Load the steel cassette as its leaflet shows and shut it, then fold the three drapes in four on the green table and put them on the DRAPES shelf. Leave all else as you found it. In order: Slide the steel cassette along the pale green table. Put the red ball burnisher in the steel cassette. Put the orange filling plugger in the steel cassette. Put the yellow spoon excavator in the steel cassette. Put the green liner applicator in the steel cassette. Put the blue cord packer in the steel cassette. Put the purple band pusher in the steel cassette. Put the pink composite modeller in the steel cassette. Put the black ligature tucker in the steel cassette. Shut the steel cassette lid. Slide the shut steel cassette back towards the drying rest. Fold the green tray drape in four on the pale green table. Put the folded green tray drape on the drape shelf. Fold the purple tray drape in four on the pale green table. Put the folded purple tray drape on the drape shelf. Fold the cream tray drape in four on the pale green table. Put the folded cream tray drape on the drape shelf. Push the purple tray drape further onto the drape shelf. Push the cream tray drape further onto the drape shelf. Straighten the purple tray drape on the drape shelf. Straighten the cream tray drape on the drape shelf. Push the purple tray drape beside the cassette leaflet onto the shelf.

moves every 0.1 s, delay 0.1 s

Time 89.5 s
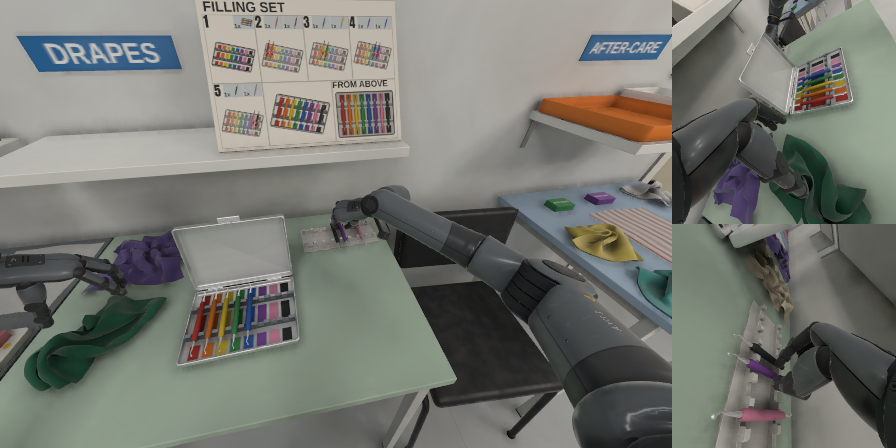C538 R504622407489586549402482510003t517532623i525560625m506544575r487540567e579578307 L377601320500600500427500432094t517509623i529398625m506398625r482398621e372573221 E492538

R501505499t500499500i500502500m500500501r500500501
R500505499i500503501r500500501
R500506500i500502501
R500505500
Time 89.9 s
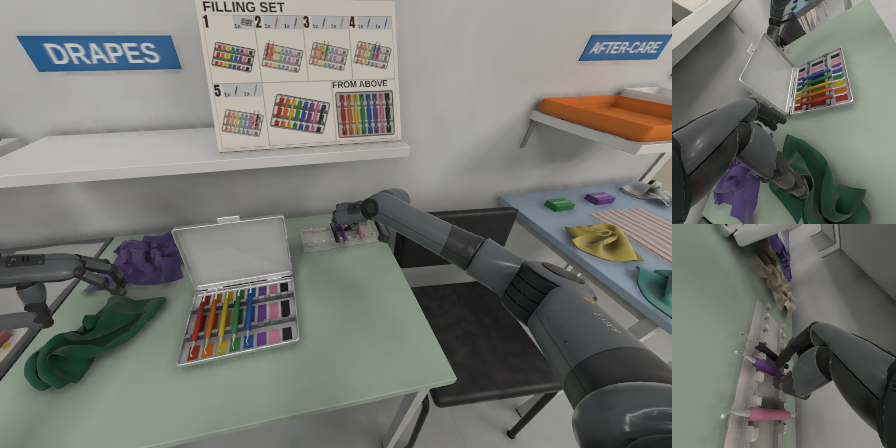C538 R504624407489586549402482510003t517533623i525560624m506544575r487540567e579579307 L377601320500600500427500432094t517509623i529398625m506398625r482398621e372573221 E492538

R500504500
hold
hold
hold
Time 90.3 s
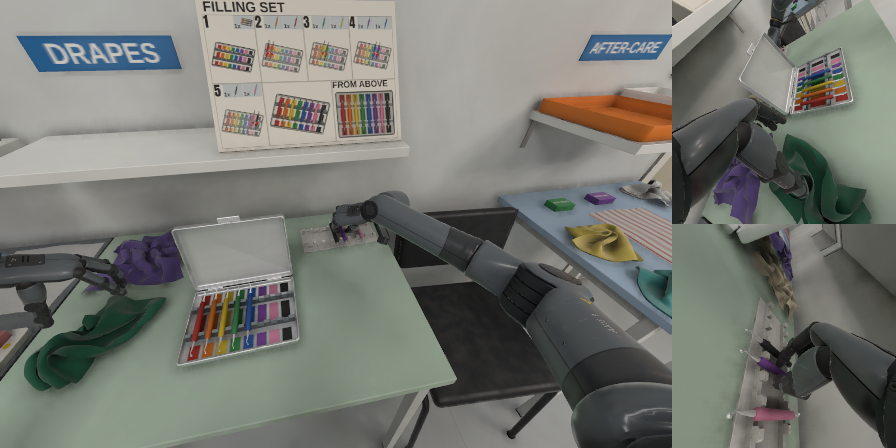C538 R504626407489586549402482510003t517532623i525560625m506544575r487540567e579580307 L377601320500600500427500432094t517509623i529398625m506398625r482398621e372573221 E492538

Rt500504500i500495500
hold
Rt500504500i500495500
Rt501502500i500497499
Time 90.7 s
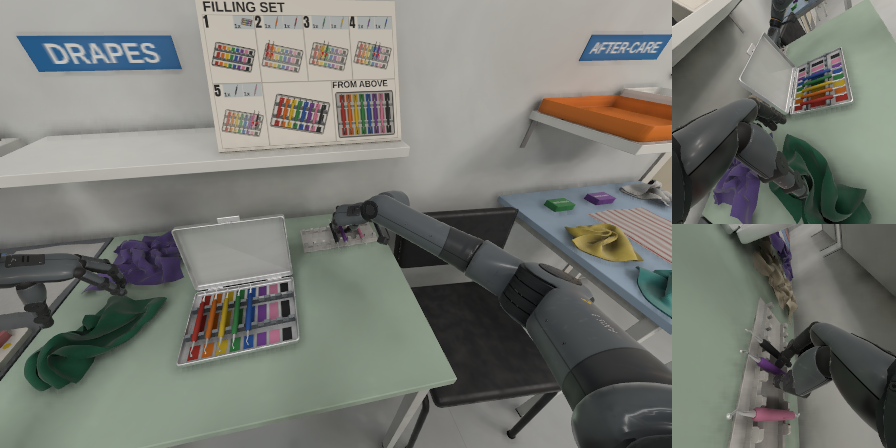C538 R504626407489586549402482510000t517534624i524558626m506544575r487540567e579580307 L377601320500600500427500432094t517509623i529398625m506398625r482398621e372573221 E492538

Rt501505498i500493497m500500498r500500498
Rt501509497i499490496m500500497r500500497
Rt501510497i499490496
Rt501511497i499490496m500500497r500500497
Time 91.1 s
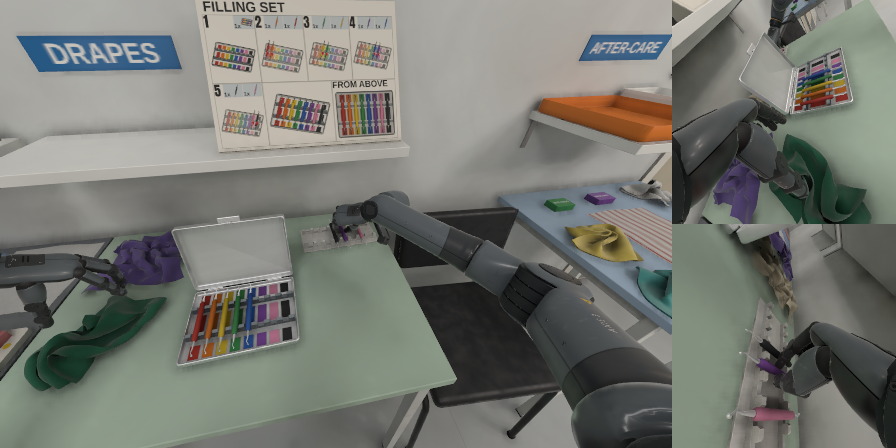C538 R504626407489586549402482510000t516535623i524556625m506544573r487540564e579580307 L377601320500600500427500432094t517509623i529398625m506398625r482398621e372573221 E492538

Rt502510497m500500497r500500497
Rm500500497
Rm500500497r500500497
R500499500
R500496500t503510497m500500497r500501497
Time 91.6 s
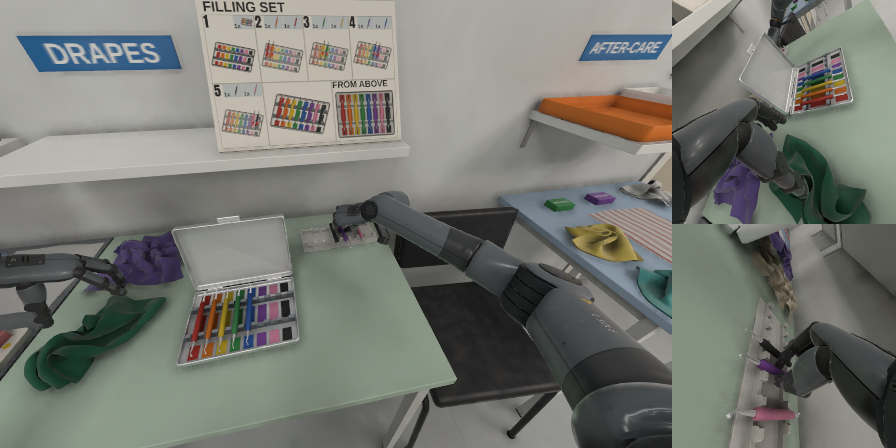C538 R504626407489586549402482510000t516535623i524556625m506544569r487540561e579580307 L377601320500600500427500432094t517509623i529398625m506398625r482398621e372573221 E492538

R500493500
R500491500m500500497r500501498
R500489499
R500487498
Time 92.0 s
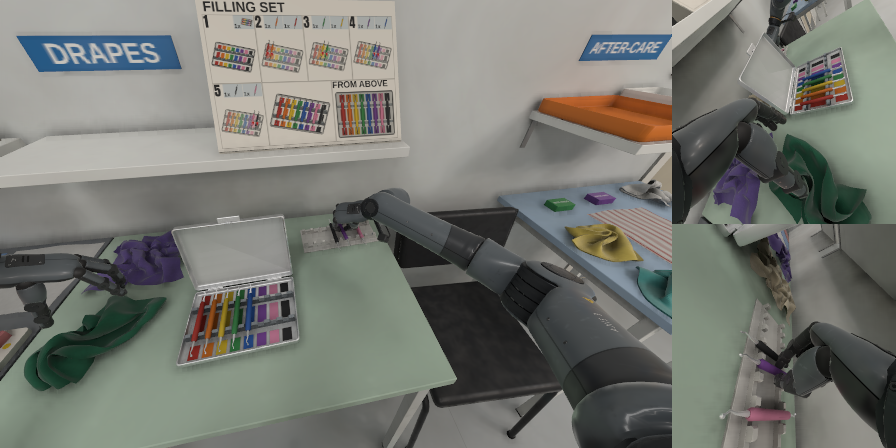C538 R504623407489586549402482510000t516535623i524556625m506544566r487541558e579579307 L377601320500600500427500432094t517509623i529398625m506398625r482398621e372573221 E492538

R499488491m500501498r500501499
R499490481500501500500
R499493470e525497488
R498496462
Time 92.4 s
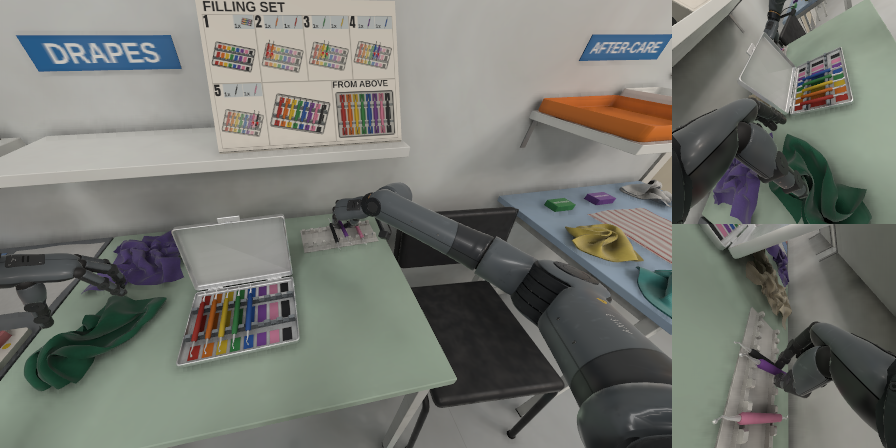C538 R504618402490586549402482511000t516535623i524556625m506545563r487542557e584578305 L377601320500600500427500432094t517509623i529398625m506398625r482398621e372573221 E492538

R498497457499501500500
R497497456
R496497456
R495497457
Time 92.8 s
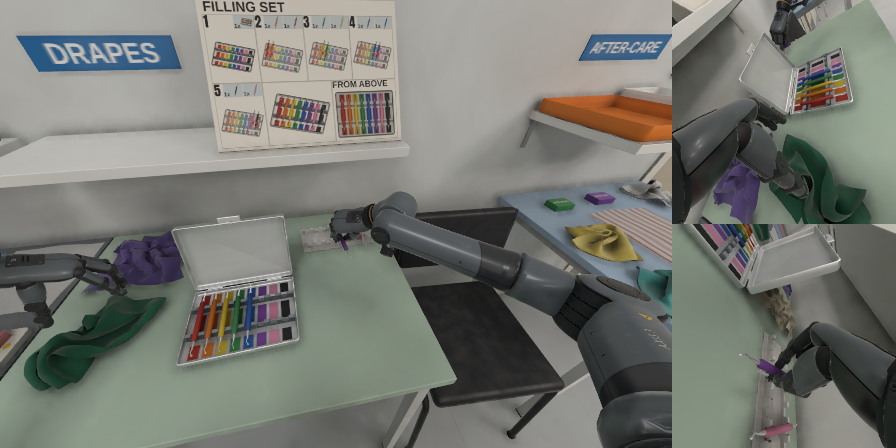C538 R503616385491587549402482513000t516535623i524556625m506545563r486542557e595578298 L377601320500600500427500432094t517509623i529398625m506398625r482398621e372573221 E492538

R491498458
R486499459
R483499460
R481499460
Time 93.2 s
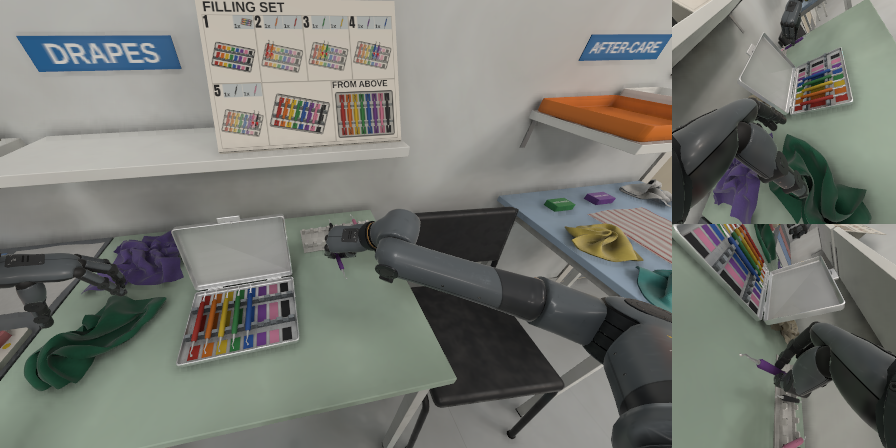C538 R499616366491586549402482513000t516535623i524556625m506545563r486542557e601582291 L377601320500600500427500432094t517509623i529398625m506398625r482398621e372573221 E492538

R481499460
R481499460
R477500464
R469501472
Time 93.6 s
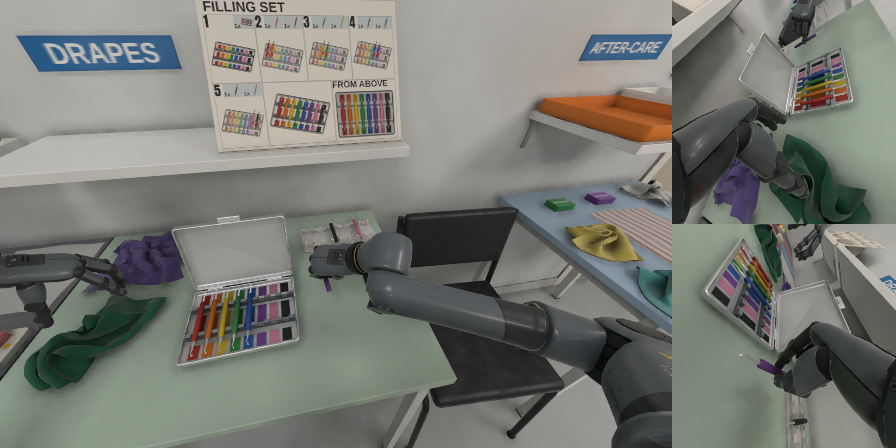C538 R491615349491586549402482513000t516535623i524556625m506545563r486542557e600589287 L377601320500600500427500432094t517509623i529398625m506398625r482398621e372573221 E492538

R463502480
R460502486
R458503489
R458504490
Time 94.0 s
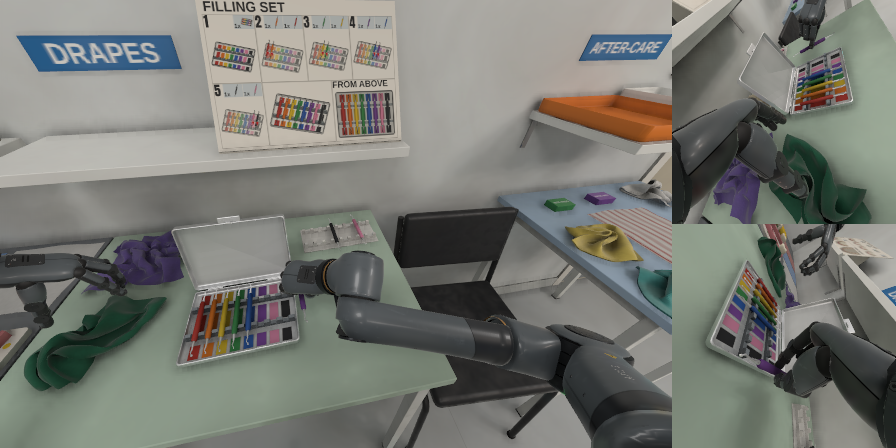C538 R476616339491587549402483513000t516535623i524556625m506545563r486542557e588597290 L377601320500600500427500432094t517509623i529398625m506398625r482398621e372573221 E492538

R461507491
R468510493
R476510495
R483508497
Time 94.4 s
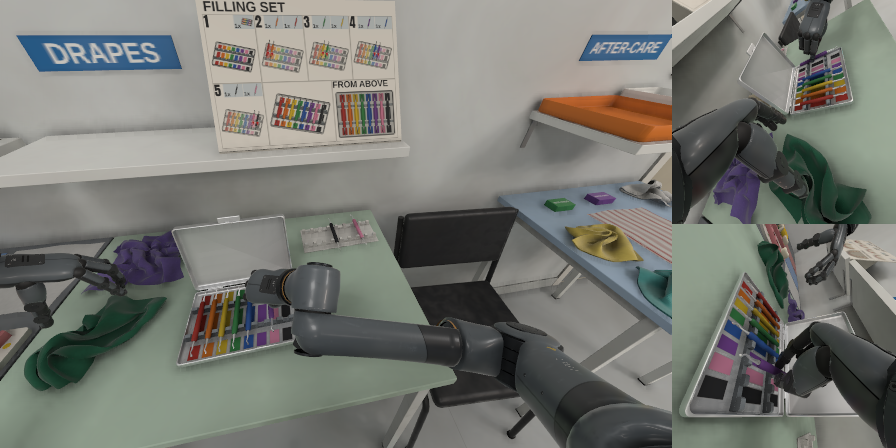C538 R459619336491587549402483513000t516535623i524556625m506545563r486542557e573602295 L377601320500600500427500432094t517509623i529398625m506398625r482398621e372573221 E492538

R490505499
R496502499
hold
hold
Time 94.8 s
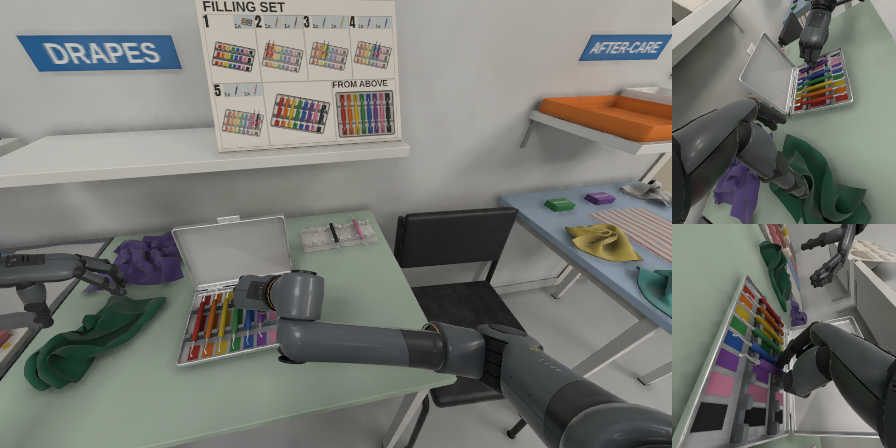C538 R454622335491587549402483513000t516535623i524556625m506545563r486542557e568604295 L377601320500600500427500432094t517509623i529398625m506398625r482398621e372573221 E492538

hold
R500501500500502500500
R500503499501504501500
R500504499501504501500t504510497
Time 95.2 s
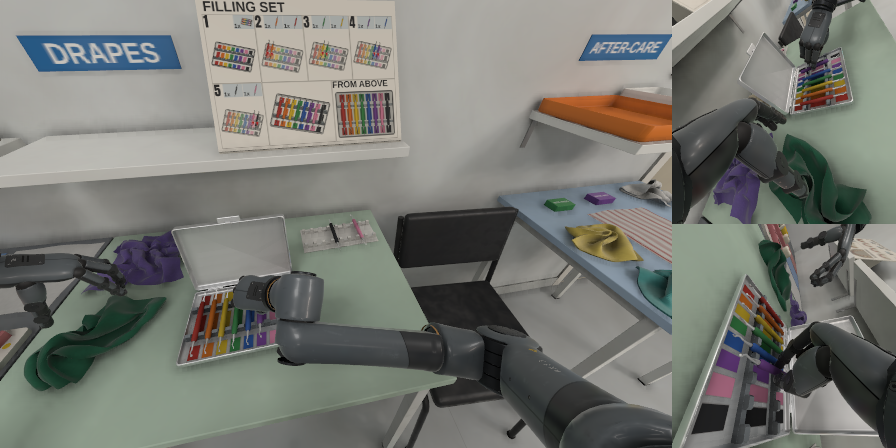C538 R454622335492587549403482515000t516535623i524556625m506545563r486542557e568604294 L377601320500600500427500432094t517509623i529398625m506398625r482398621e372573221 E492538

R501505499500503500500
R501506500
R500506500
R500504500
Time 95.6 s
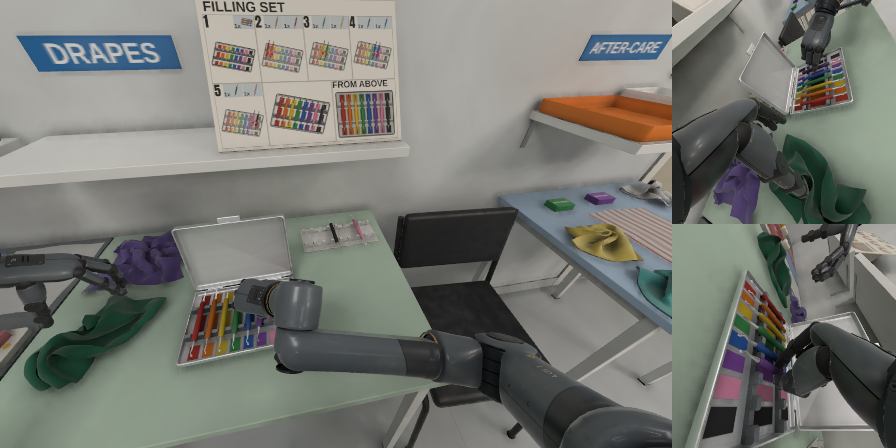C538 R454624335493586550403482519000t517535623i524556625m506545563r486542557e567606292 L377601320500600500427500432094t517509623i529398625m506398625r482398621e372573221 E492538

R500503500
R500503500
R500503500
R500503499
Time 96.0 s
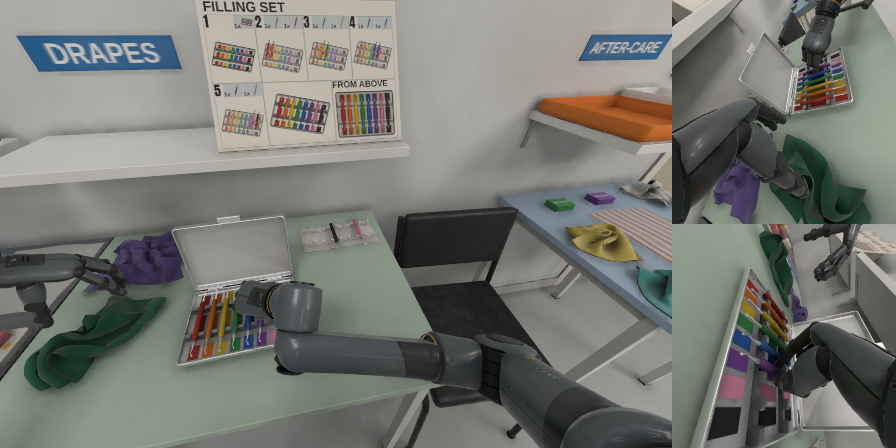C538 R454626335493586550403482518000t517535623i524556625m506545563r486542557e567607292 L377601320500600500427500432094t517509623i529398625m506398625r482398621e372573221 E492538

hold
R500500500
hold
hold
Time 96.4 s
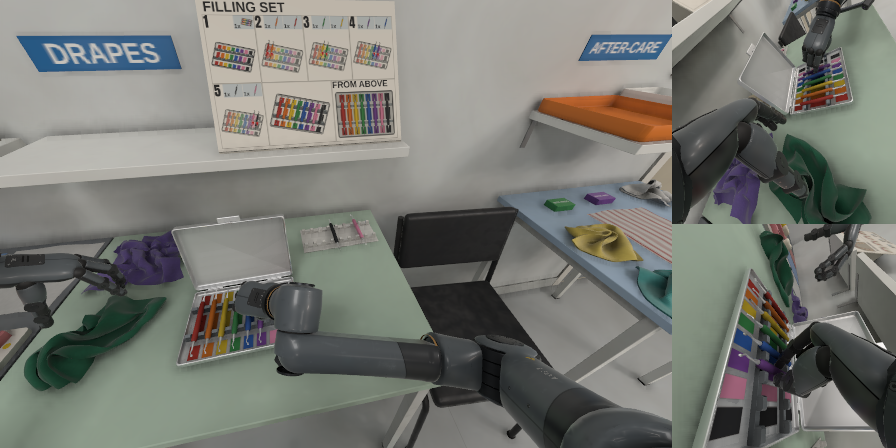C538 R454626335493586550403482518000t517535623i524556625m506545563r486542557e567607292 L377601320500600500427500432094t517509623i529398625m506398625r482398621e372573221 E492538

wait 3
Rt502508497i499493497
R501500500t501503499i500497499
Rt500499500i500501500
Ri500501500
Rt500498500i500501500
Rt500498500i500502500
Rt500498500
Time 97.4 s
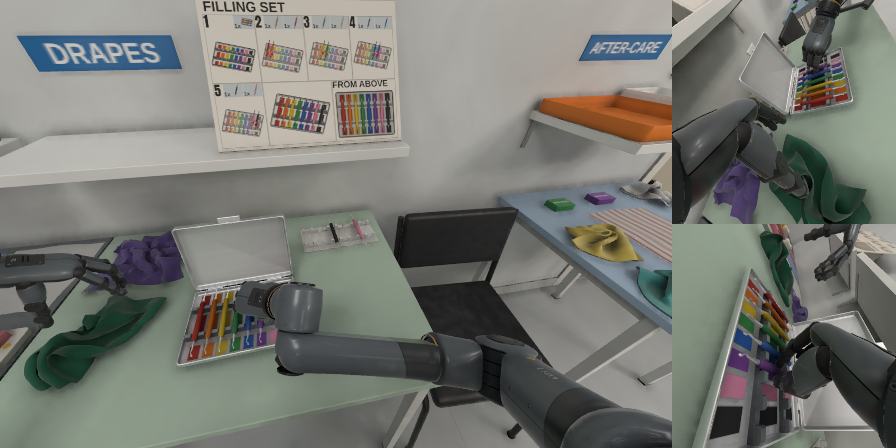C538 R454626335493586550403482518002t516533623i525558625m506545563r486542557e567607292 L377601320500600500427500432094t517509623i529398625m506398625r482398621e372573221 E492538

hold
Ri500501500m500500501
Ri500501500m500499505r500499505
Ri500501500m500500506
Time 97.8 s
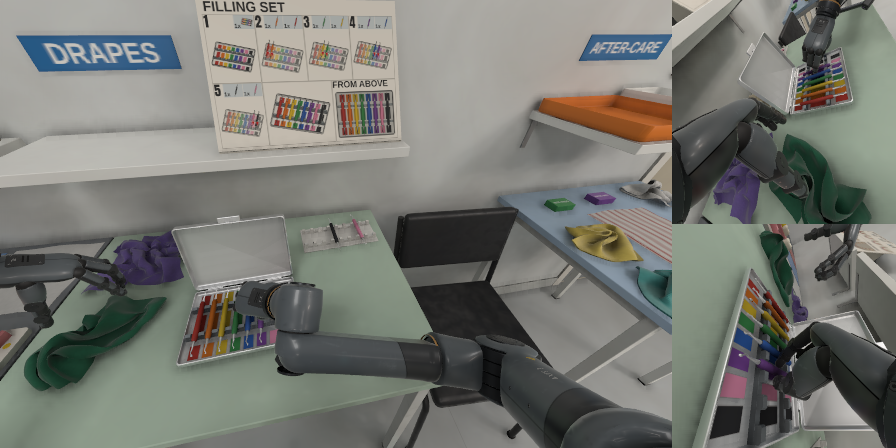C538 R454626335493586550403482518004t516532623i525560625m506545563r486542557e567607292 L377601320500600500427500432094t517509623i529398625m506398625r482398621e372573221 E492538

Ri500501500m500500506r500499505
Rm500500505r500499505
Ri500501500m500499504
R500499500
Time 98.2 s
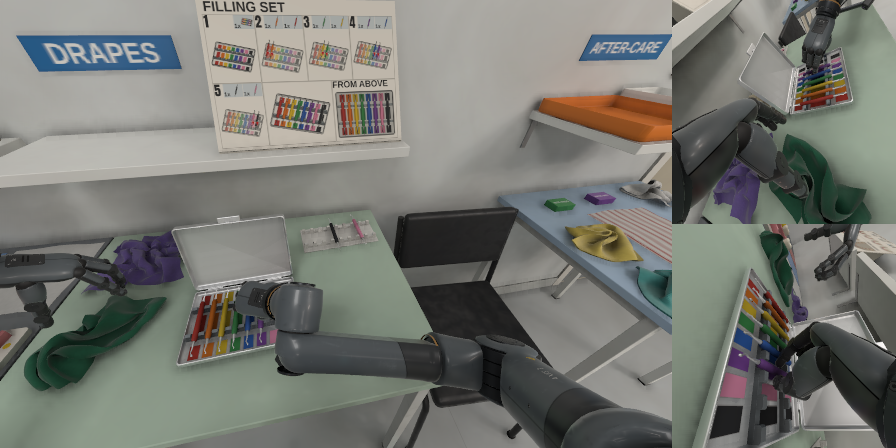C538 R454626335493586550403482518004t516532623i525561625m506545570r487541563e567607292 L377601320500600500427500432094t517509623i529398625m506398625r482398621e372573221 E492538

R500496500i500501500
R500492500
R500488500m500500501
R502485501r500500501
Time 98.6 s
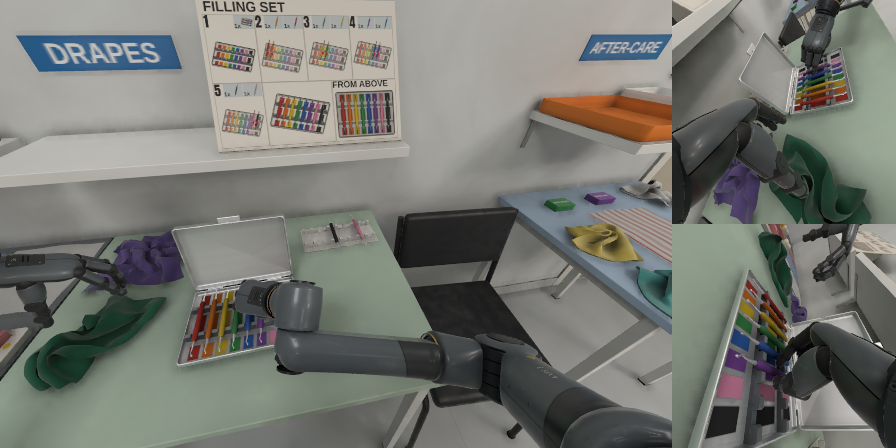C538 R454624335493586550403482518004t516532623i525561625m506544573r487540565e567607292 L377601320500600500427500432094t517509623i529398625m506398625r482398621e372573221 E492538

R509483503m500500502
R518484505r500500501
R531489509r500500501
R542493513
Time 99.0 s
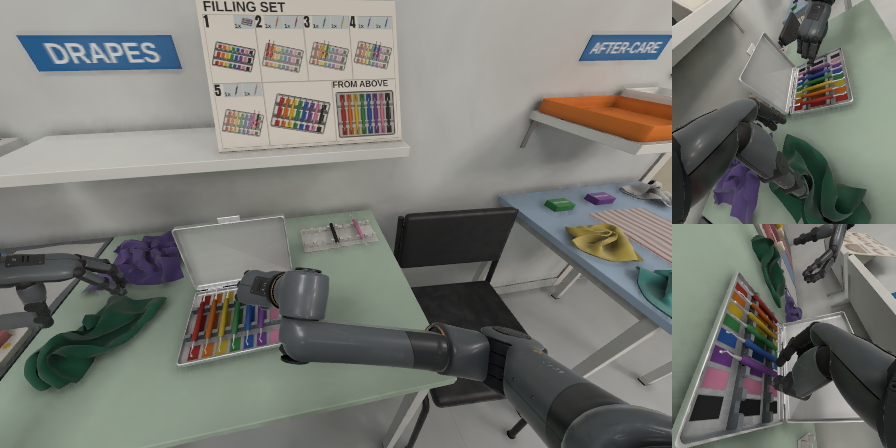C538 R458617336493586550403482518005t516532623i525562625m506544575r487540566e570604294 L377601320500600500427500432094t517509623i529398625m506398625r482398621e372573221 E492538

R546495515
R546496516
R544497520500499500500
R542498524
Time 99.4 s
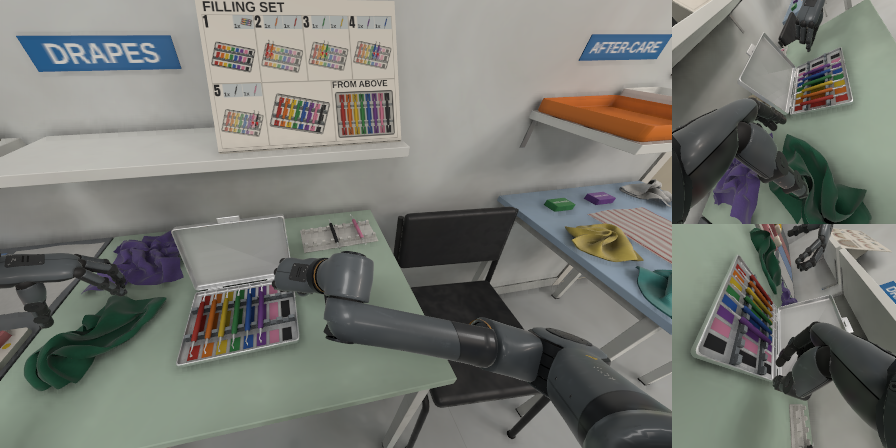C538 R477615342493586550403482518005t516532623i525562625m506544575r487540567e587599290 L377601320500600500427500432094t517509623i529398625m506398625r482398621e372573221 E492538

R540499529499498499500
R538500532499497499500
R538501534500497500500
R537501534500498500500
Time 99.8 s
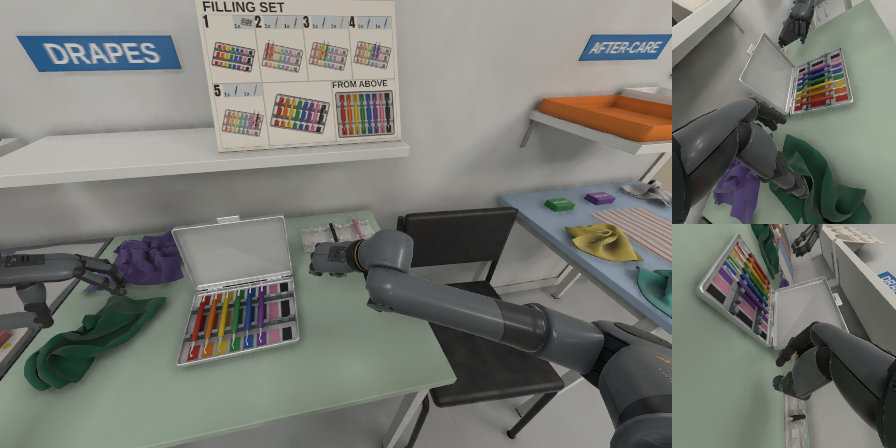C538 R495614354492587549403482515005t516532623i525562625m506544575r487540567e601588286 L377601320500600500427500432094t517509623i529398625m506398625r482398621e372573221 E492538

R535501534500498500500
R532501537500498500500
R525502542
R517503545
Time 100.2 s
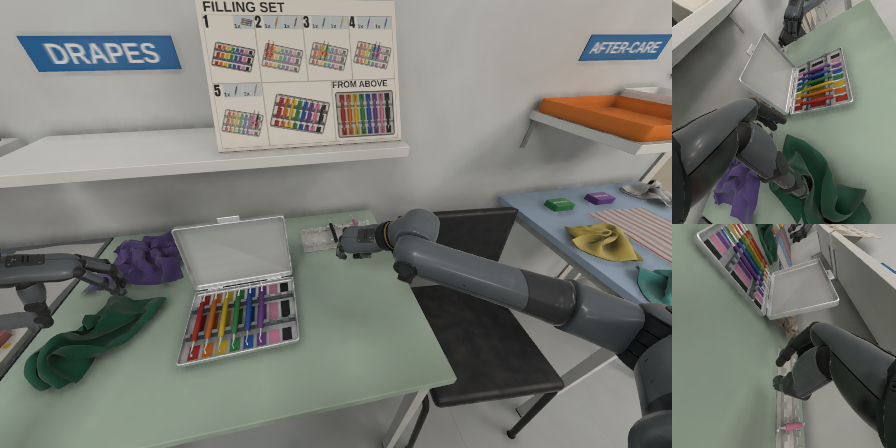C538 R510615369490586549402482511005t516532623i525562625m506544575r487540567e607577287 L377601320500600500427500432094t517509623i529398625m506398625r482398621e372573221 E492538

R512503547
R510504548500500499500
R508505548
R507506546
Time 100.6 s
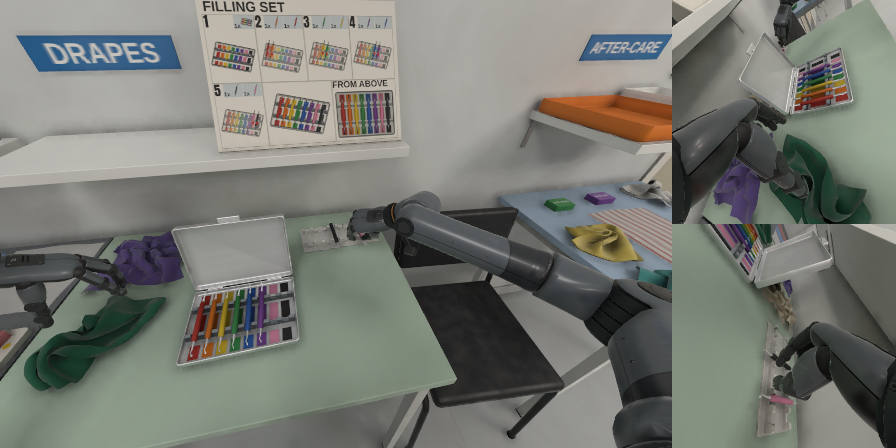C538 R516616390490587549402482511005t516532623i525562625m506544575r487540567e600575295 L377601320500600500427500432094t517509623i529398625m506398625r482398621e372573221 E492538

R503508540
R499509532
R497508523
R498506515
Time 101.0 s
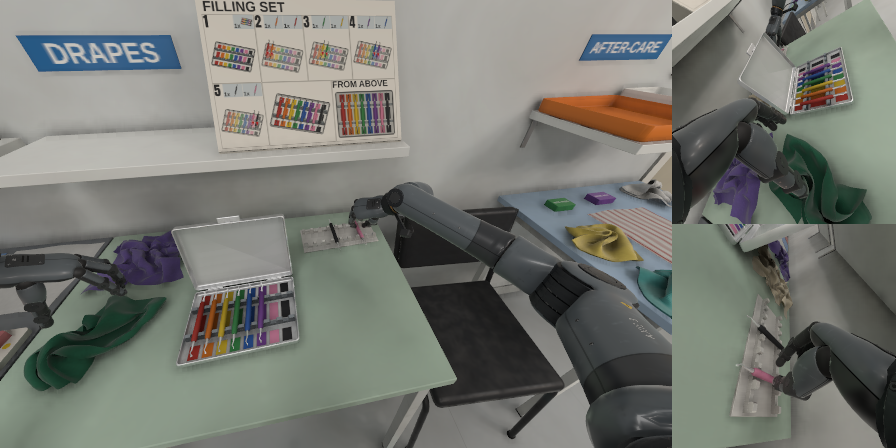C538 R518620407489587548402482510005t516532623i525562625m506544575r487540567e586577304 L377601320500600500427500432094t517509623i529398625m506398625r482398621e372573221 E492538

R499503508
hold
hold
hold
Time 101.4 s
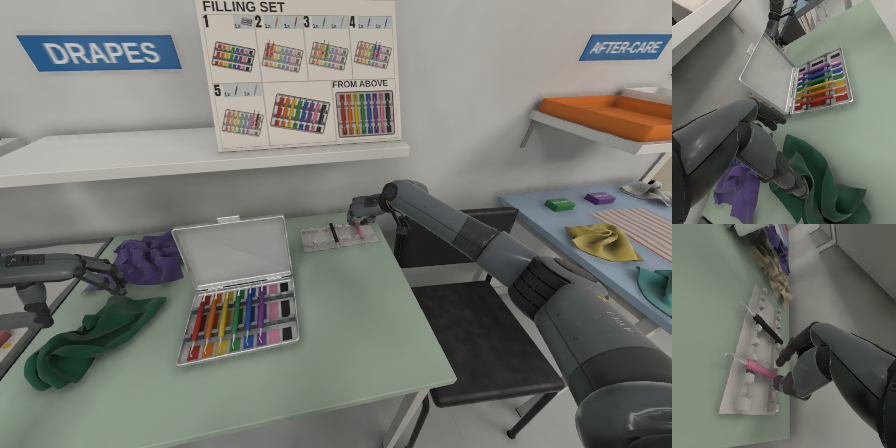C538 R517621411490587549402482511005t516532623i525562625m506544575r487540567e581577307 L377601320500600500427500432094t517509623i529398625m506398625r482398621e372573221 E492538

R501501499t501499500
R501503499t501503499i500496499m500500499r500500499
R501504499t501501500i500499500m500500501r500499500
R501505499t500503499i500497499m500500499r500500499
R501505499t500505499i499495498m500500497r500500498
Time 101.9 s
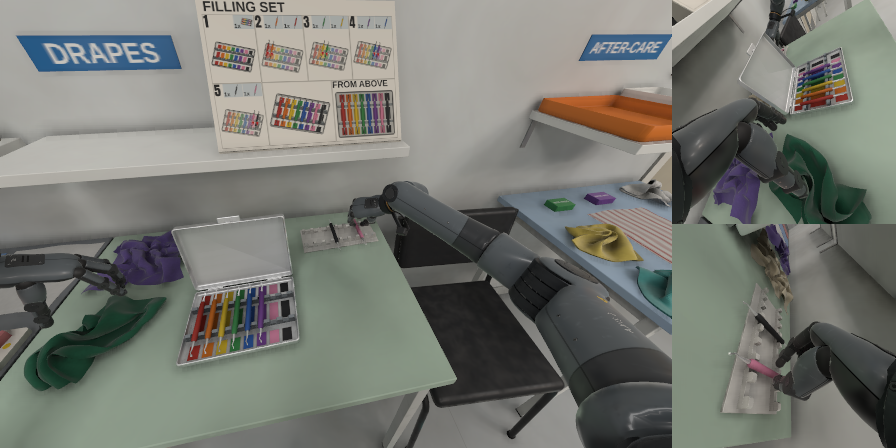C538 R517622411490587549402483511002t517533623i525559624m506544575r487540566e582577307 L377601320500600500427500432094t517509623i529398625m506398625r482398621e372573221 E492538

R500506499t500509498i499492497r500500497
R500506500t501507498m500500497r500500497
R500505500m500500497r500500497
R500500500t500499501i500501501m500500497r500500497
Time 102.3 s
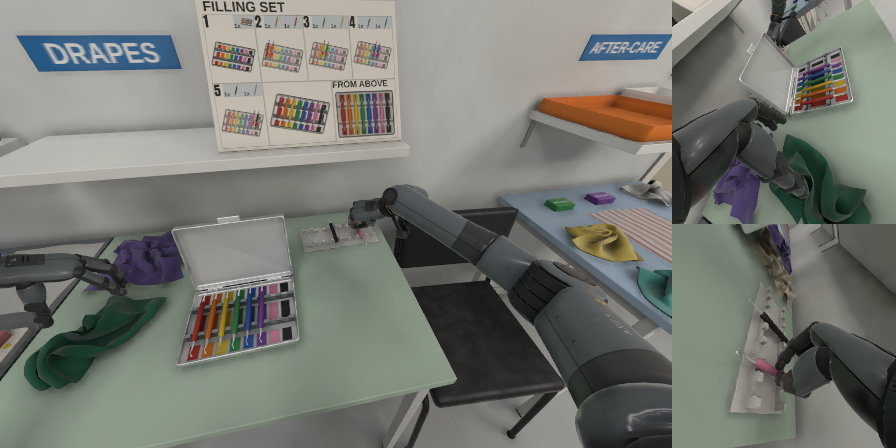C538 R517625411490587549402482511000t517539621i524554622m506544572r487540564e581579306 L377601320500600500427500432094t517509623i529398625m506398625r482398621e372573221 E492538

Rm500500497r500500497
Rm500500497r500501498
Rt501501500i500499500m500500499
Rt501502500
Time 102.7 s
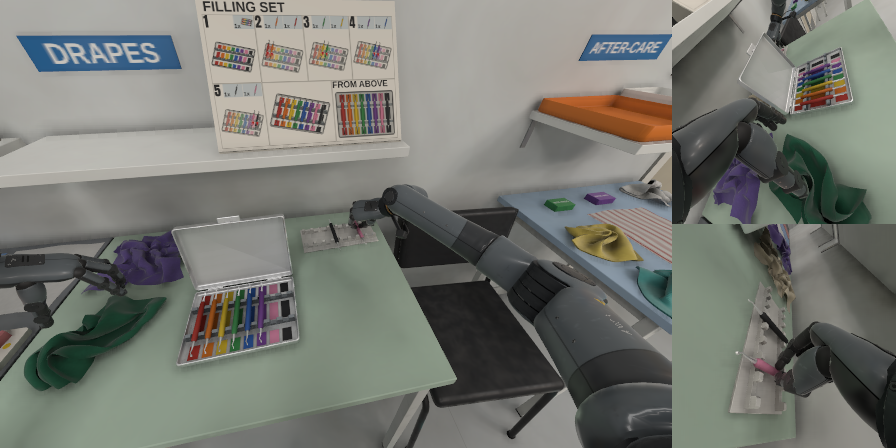C538 R517624411490587549402482511000t517538622i524555623m506544568r487540560e581578306 L377601320500600500427500432094t517509623i529398625m506398625r482398621e372573221 E492538

Ri500498500
hold
R501501500
Rt501503499i500497499
hold
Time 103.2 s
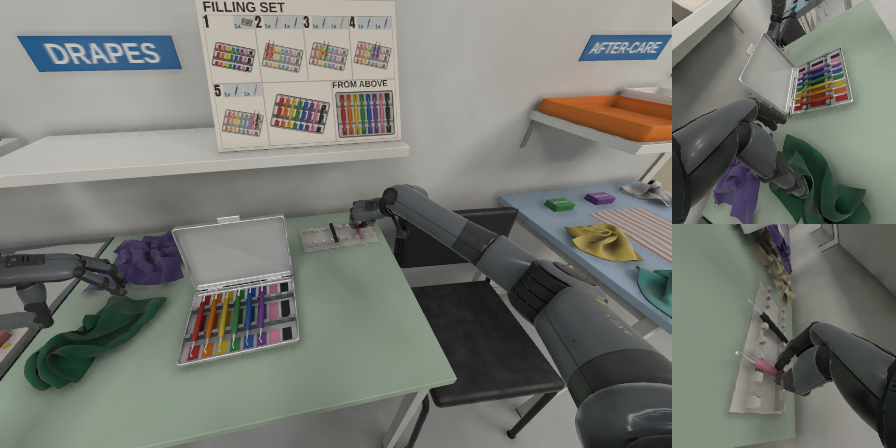C538 R517624411490587549402482511000t517539622i524554623m506544568r487541560e582578306 L377601320500600500427500432094t517509623i529398625m506398625r482398621e372573221 E492538

hold
Rt500502500i500498500r500500501
Rt500498500i500502500m500500503r500500503
Rt500493501i501507501m500500506r500499505
Rt500490501i501509501m500500506r500500506
Rt500491501i501508501m500500504r500499504
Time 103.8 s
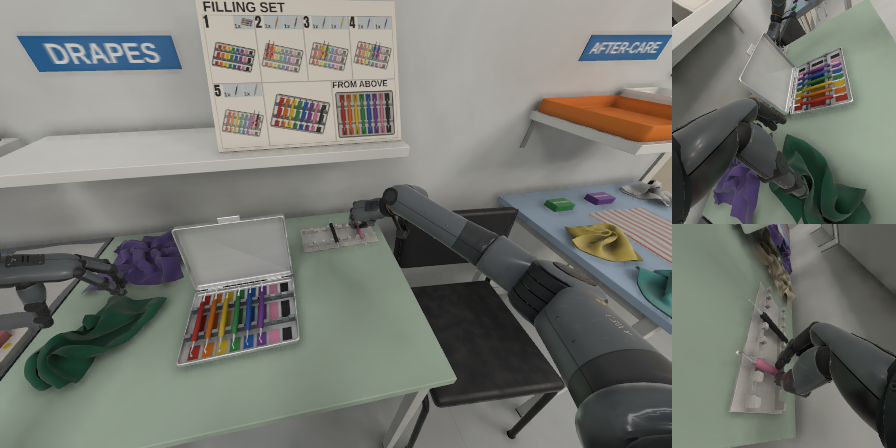C538 R518625411490587549402483511000t517536623i524558624m506544572r487540563e582578306 L377601320500600500427500432094t517509623i529398625m506398625r482398621e372573221 E492538

Rm500500502r500500502
Rt500498500i500501500
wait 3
R500501500
R500503500
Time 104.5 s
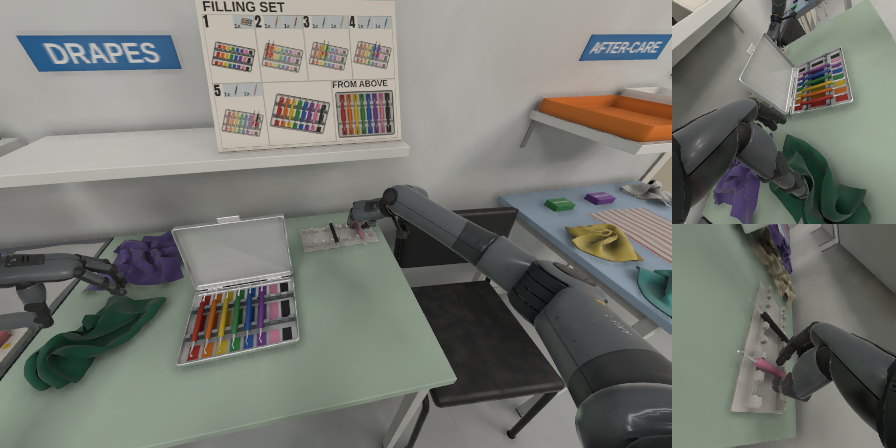C538 R517625411490587549402483511008t517529623i525563625m506544575r487540566e581579306 L377601320500600500427500432094t517509623i529398625m506398625r482398621e372573221 E492538

hold
hold
hold
Rt500504500i500497500
R500500500i500496500
